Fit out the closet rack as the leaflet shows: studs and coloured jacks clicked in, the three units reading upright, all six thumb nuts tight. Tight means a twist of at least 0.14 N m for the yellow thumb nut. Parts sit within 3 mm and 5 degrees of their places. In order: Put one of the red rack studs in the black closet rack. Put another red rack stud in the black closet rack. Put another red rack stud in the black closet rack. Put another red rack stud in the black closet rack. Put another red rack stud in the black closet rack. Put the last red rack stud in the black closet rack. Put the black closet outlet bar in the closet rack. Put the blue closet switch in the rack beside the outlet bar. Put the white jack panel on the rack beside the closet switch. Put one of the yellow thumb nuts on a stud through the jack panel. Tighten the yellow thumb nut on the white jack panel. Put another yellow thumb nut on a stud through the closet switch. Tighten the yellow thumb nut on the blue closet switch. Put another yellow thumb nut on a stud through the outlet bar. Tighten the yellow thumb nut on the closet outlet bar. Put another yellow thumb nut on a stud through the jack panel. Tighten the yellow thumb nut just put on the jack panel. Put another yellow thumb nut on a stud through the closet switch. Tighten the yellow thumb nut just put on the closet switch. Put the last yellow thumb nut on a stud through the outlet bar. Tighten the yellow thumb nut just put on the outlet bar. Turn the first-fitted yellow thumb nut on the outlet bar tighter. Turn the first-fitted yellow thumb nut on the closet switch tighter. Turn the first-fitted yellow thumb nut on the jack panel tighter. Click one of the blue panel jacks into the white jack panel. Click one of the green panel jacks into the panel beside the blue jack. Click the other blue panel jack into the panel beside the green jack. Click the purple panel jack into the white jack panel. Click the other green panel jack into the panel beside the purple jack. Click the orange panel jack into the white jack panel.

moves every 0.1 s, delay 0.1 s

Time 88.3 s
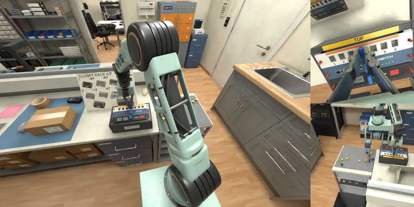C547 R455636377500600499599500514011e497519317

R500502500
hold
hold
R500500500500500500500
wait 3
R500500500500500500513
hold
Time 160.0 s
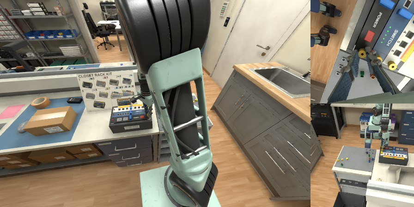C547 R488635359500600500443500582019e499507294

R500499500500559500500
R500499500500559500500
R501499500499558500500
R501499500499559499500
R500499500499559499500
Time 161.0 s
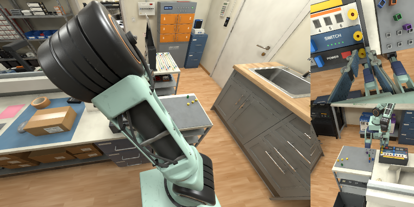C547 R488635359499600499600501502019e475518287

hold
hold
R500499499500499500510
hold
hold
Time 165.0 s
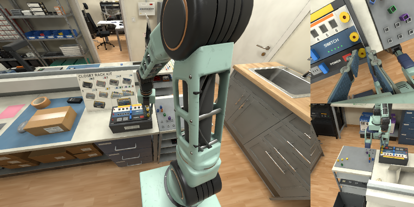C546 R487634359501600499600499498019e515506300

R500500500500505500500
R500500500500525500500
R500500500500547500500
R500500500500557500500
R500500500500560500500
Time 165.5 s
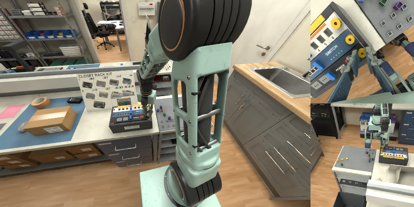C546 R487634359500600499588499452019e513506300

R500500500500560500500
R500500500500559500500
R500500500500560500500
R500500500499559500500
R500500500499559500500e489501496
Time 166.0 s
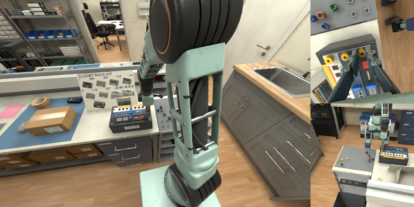C546 R487634359500600499494499400019e509506298

R500500500499559500500
R500500500499559500500
R500500500499559500500
R500500500500559500500
R500500500500560500500
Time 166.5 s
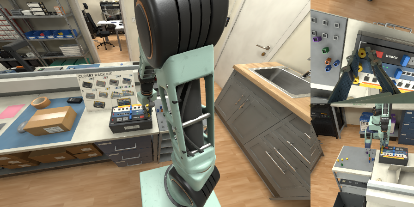C546 R488634359499600499408499461019e504506296

R500500500499560500500
R500500500499560500500e487502495
R500500500500559500500
R500500500500559499500
R500500500500560499500
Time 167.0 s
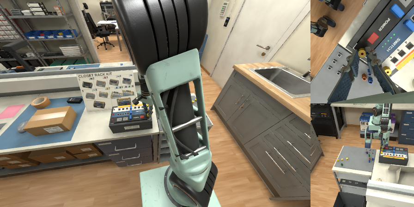C546 R488634359499600500425500566019e498508293

R500500500500560500500
R500500500499560500500e482505494
R500500500499560500500
R500500500499560499500
R500500500499559499500
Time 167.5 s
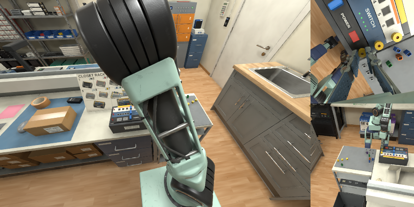C546 R488634359499600500529501596019e489510290

R500500500500559499500
R500500500500559499500
R500500500500560499500e471515493
R500500499499555499500e468519493
R500500499499535499500
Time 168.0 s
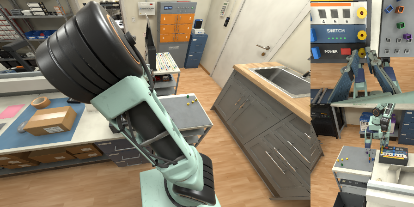C547 R488634359500600499598501518019e475517287

R500500499500513499500
hold
R500500500
R500500500499501500510
R500500500500501500509
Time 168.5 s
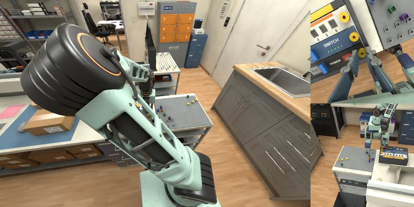C546 R487634360500600499600500498019e473519286

hold
hold
R501499500e496502500
R501494501e493504497
R502488502499499500508e493505496
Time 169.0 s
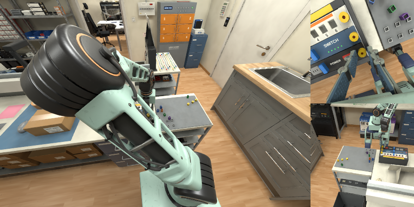C547 R488634359500600499600500497028e472520286

R510486506499495500500e500501502
R521488512500490500500
R533493519500480500500
R540499524500470500500
R541503524500465500500
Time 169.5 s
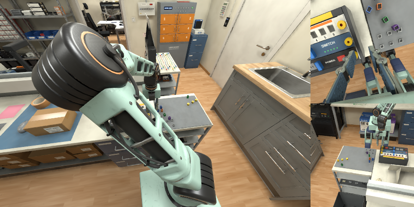C546 R498628366500600499598500520036e478518294

R539504523500463500500
R537505521501463500500
R534505520501464500500
R532505519501464499500
R531506518500464499500
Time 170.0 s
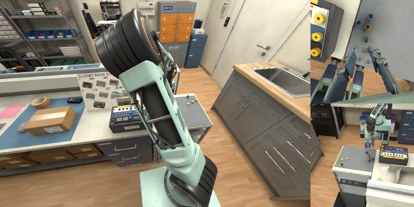C546 R519631378501600499563501577036e491517309

R531507518500463500500
R532507518501464500500
R531507517501464500500
R531508517501463500500
R531509518500463500500
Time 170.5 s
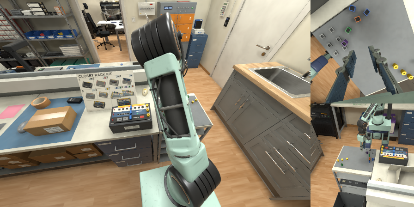C546 R535635387501600500499500600036e504520321

R531509518500464500500
R532510519501464500500e523512520
R533511519501464500500
R534512520500463500500
R535513520500464500500
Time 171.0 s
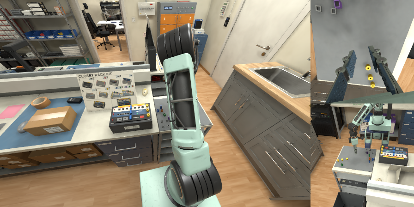C546 R553641398500600500436500577036e518527332

R535516520501467500500
R533517519501471500500
R527516515501477499500
R518515511501484500500
R509512505501492500500
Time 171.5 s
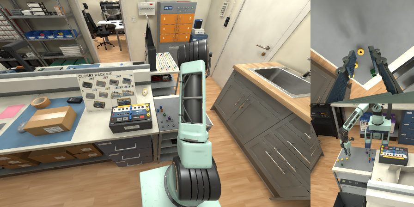C547 R569649407500600500406500534036e532537341

R504509502
hold
hold
hold
hold
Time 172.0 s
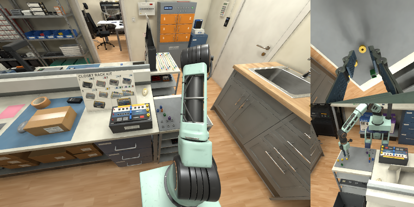C546 R571652408500600500404500529036e533538342

R500506500500499500494
R499512500500498500500
R499515500
R500513499
R500509500
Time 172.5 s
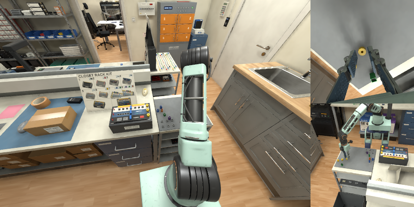C546 R571658408500600500404500528030e534541343

R500505500500500500470
R500502500
R500501500
hold
hold
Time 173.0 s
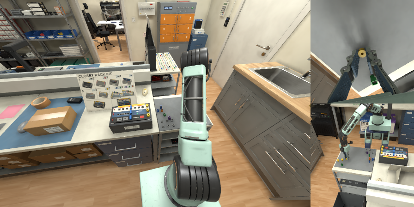C546 R571659408500600500404500528019e534541344

hold
R500499500
R499493500
R495485499500498500500
R481476495500490500500
R467471492500480500500
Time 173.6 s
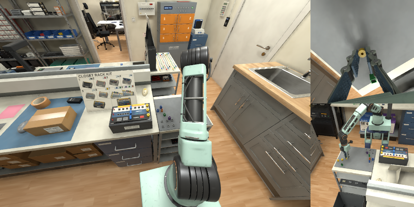C547 R569655408500600500403500525019e532537341

R455471490499471499500
R449475488499465499500
R448479488499463500500
R450482488499462500500
R452484489499462500500
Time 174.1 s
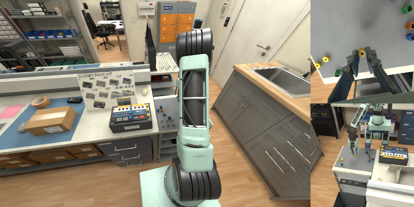C546 R544641402501600501406501465019e523523328

R454486489499463500500e488487484
R456487489499463501500
R455489490499462501500
R457490490499462500500
R458490490500462500500
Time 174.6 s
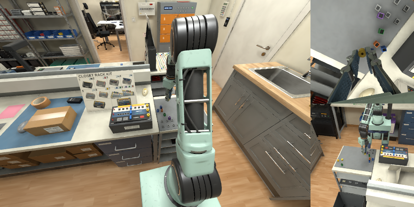C546 R519634396500600500453500412019e518517321

R459491490500463500500
R458491490499462500500
R457492490499462500500
R458492491500463501500
R458492490500462501500
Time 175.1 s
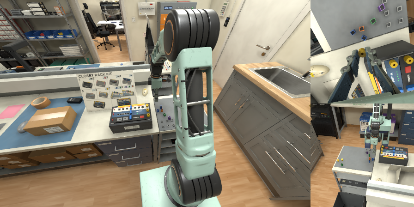C547 R496629390500600500523500403019e515514317

R458493490500462501500
R456494490500463500500
R456494489500463500500
R455494489500462500500
R454495489499462501500
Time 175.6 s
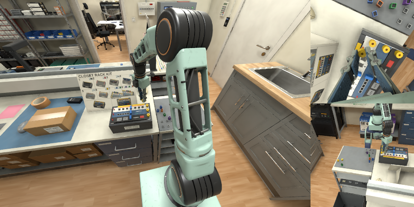C546 R472625385500600500581500442019e511515317

R452496489499462501500
R450497488500462501500e482509506
R447498487501463501500
R445499487501464501500
R450503488500469500500
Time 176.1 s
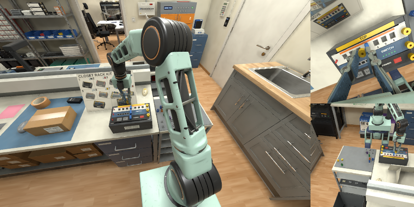C546 R445623378500600499600500509019e502521321

R456507489500474500500
R466511491500480501500
R476513494500486501500
R489512498500493501500
R496509499
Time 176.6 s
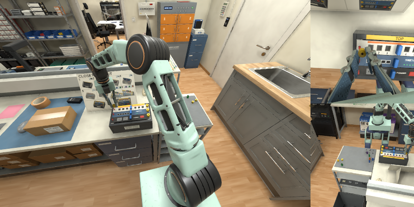C546 R426628374500600499588500547019e493529326

R499505500
hold
R500500500
hold
R501500500500499500500
R501500499500494499500
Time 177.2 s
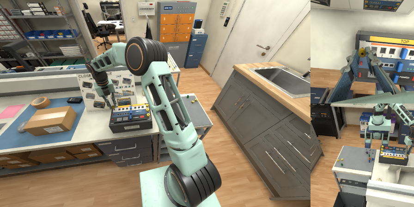C546 R426630374500600499588501548019e493529326

R500500499501488499500
R500502499501485499500
R501505500500485500500
R500508500500485500500
R500508500500486500500
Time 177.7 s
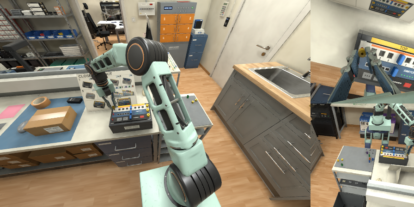C546 R426631373501600500574500567019e493530327

R500507500500492500500
R500505500
R500503500
R501502500500504500500
R501502500500524500500
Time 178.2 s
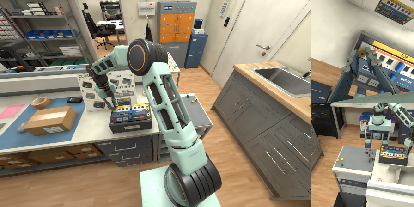C546 R426634373501600500567500574019e493531328

R501502500500545500500
R501502500500556500500
R500502500500559500500
R500502500499558500500
R500502500499558500500
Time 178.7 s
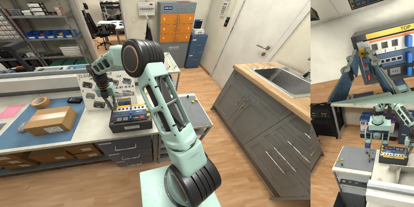C546 R426634373500600499600500496019e489529324

R500502500500559499500
R500502500500559499500
R500502500500559500500e487497487
R500502500500558500500
R500502500499558499500
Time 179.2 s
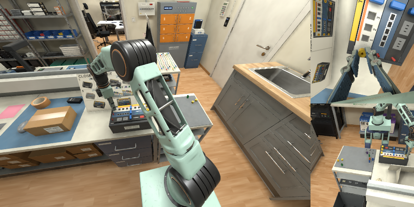C546 R426634373500600499543499410019e483528318

R500502500499558499500
R500502499500559499500
R500502499500559500500
R500502499500558500500
R500502499500558499500
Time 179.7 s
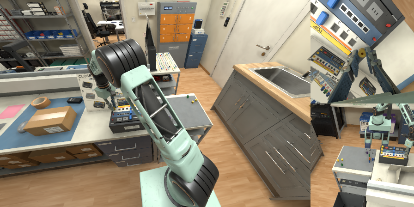C546 R426634373499600499441499419019e478528312

R500502499499559500500
R500502499499558500500
R500502499499558499500e485505488
R500502499500559499500
R500502499500558499500
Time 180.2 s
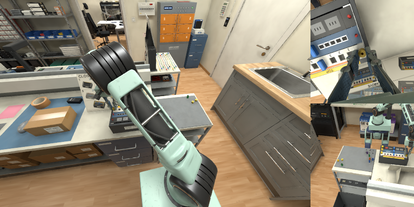C546 R426634373500600499401500515019e471529307

R500502499500558500500
R500502499500559500500
R500502499500558500500
R500502499500558500500
R500502499499558499500
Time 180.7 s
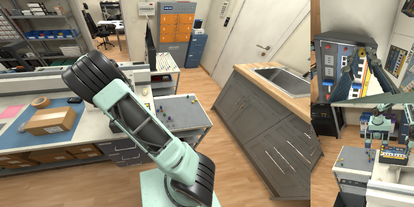C546 R426634373500600500467500594019e465532301

R500502499499558499500e485511490
R500502499500558499500
R500502499500558499500
R500502499500555499500
R500502499500535500500
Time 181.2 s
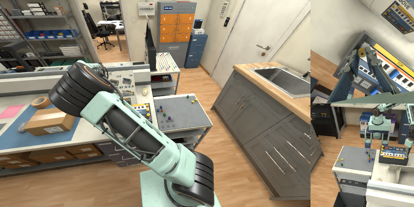C546 R426634373500600500566500575019e459537297

R500501499500513500500
hold
hold
R500501499500500499510
hold
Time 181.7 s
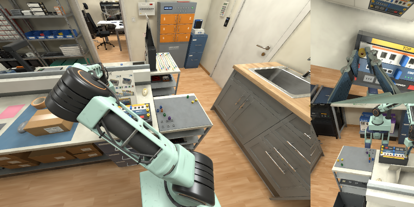C546 R426634373500600500580500559019e458537296

hold
hold
R500500500500497500500
R500500500500477500500
R500500500500455500500
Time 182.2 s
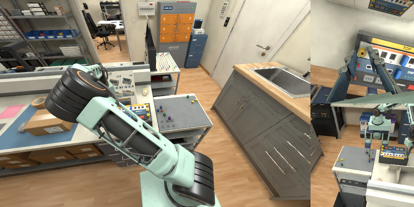C546 R426634373501600500577499564029e459537297

R500500500499445500500e510493507
R500500500500443500500
R500500500500443500500
R500499501500443500500
R500500501500443500500
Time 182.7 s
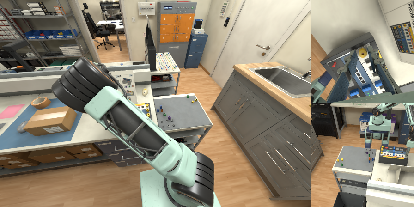C546 R426634373501600500484500599029e465532301

R500500500500443500500
R500500499500443500500
R500499500500443500500
R500500501500443500500e510496509
R500500501500444500500
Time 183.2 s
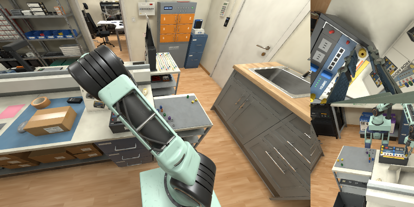C546 R426634373500600501406500533029e471529306

R500500500500444499500
R500500500500444499500
R500500500500443500500
R500500500500443500500
R500500500500444500500
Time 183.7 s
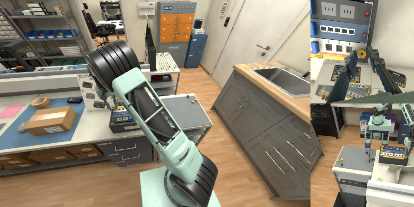C546 R426634373499600501425500433029e478527312

R500500500500443500500
R500500500500443499500
R500500500500444499500
R500500500500443500500e508502509
R501500500500448500471
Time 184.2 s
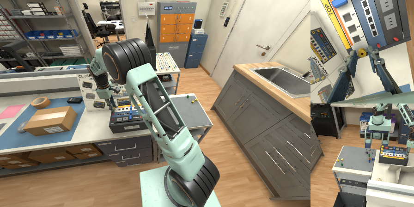C546 R426634373500600500523500403029e483528318

R500499500500467500500
R500500500500488500500
hold
hold
hold
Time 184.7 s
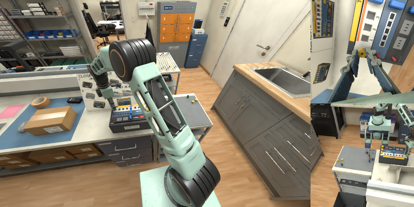C546 R426634373500600500560500420019e485528319

R500500500500505500500
R500500500500525500500
R500500500500546500500
R500500500500556500500
R500500500500558500500
